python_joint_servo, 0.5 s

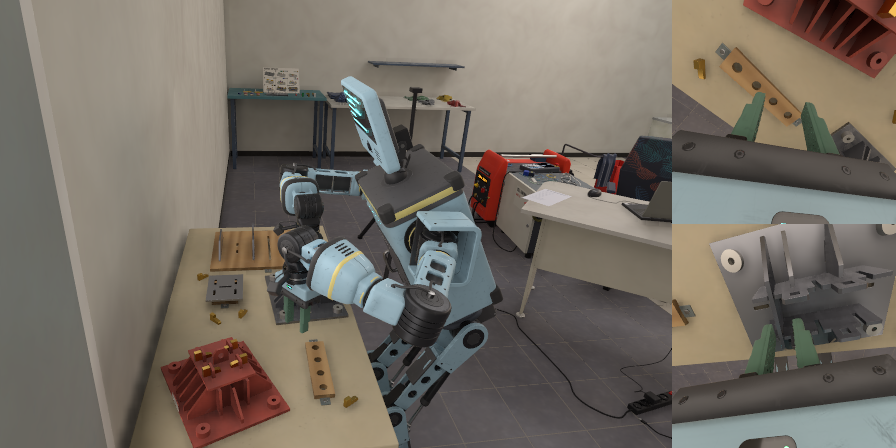R joints 122 7 -86 105 -84 93 92, 381 47 975, -1 0 -100, 11 -99 0, 22. L joints 119 69 -78 114 96 -102 81, 441 355 1006, 0 0 -100, 57 -82 0, 44. Torso joints 402. Base. Camera 539 1297 1677, -17 -90 -40, -98 17 5
right.servo_j([2.122, 0.117, -1.499, 1.827, -1.468, 1.625, 1.606])
right.gripper.move(0.022)
left.servo_j([2.075, 1.197, -1.358, 1.998, 1.679, -1.787, 1.417])
left.gripper.move(0.044)
torso.move(0.402)
base.move(0.000, 0.000, 0.000)

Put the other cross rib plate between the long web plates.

right.servo_j([2.107, 0.371, -1.479, 1.829, -1.475, 1.664, 1.009])
right.gripper.move(0.030)
left.servo_j([2.072, 1.198, -1.360, 1.998, 1.676, -1.784, 1.417])
